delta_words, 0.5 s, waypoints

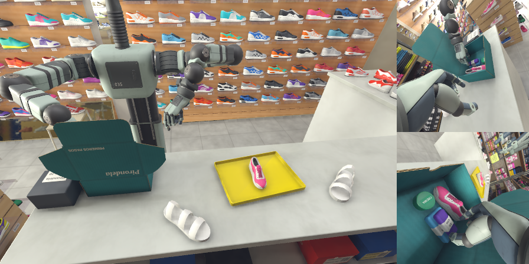R -289 525 454, 3 98 -22, 99 -1 11, 21, tips 13 16 104, 12 63 106, 5 36 62, -8 34 56. L -93 400 590, 0 100 0, 70 0 71, 27, tips 12 -12 104, 13 -67 105, 5 -37 62, -9 -34 55. Base. Camera 586, 0 59 81, 100 1 0

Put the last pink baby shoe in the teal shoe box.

R left 21 up 78 away 8 tipaway 0 close 1t500500500i500500500m500500500r500500500 L right 0 open 1t500501500i500499500m500500500r500500498 B500499500
